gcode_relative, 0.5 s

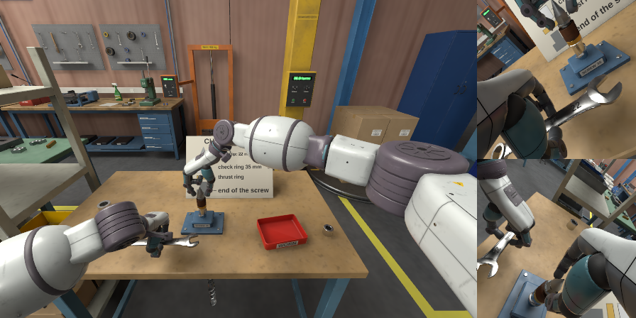R 748 233 162, 0 -1 -100, -8 100 -1, 16, tips 22 33 153, 23 84 155, 9 55 91. L 593 327 52, 1 5 -100, -98 -20 -2, 6, tips 24 -39 133, 26 -77 135, 9 -55 79. Base. Camera 214 13 595, 88 13 -47, 14 -99 0

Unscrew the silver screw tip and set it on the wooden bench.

T1 G91 G1 X-0.7 Y0.0 Z-0.9 A0.3 B0.6 C-32.5 S15.4
T1 M100 (middle) 0.0 -1.1 1.1
T2 G91 G1 X0.0 Y0.0 Z0.0 A0.0 B0.0 C0.0 S0.0
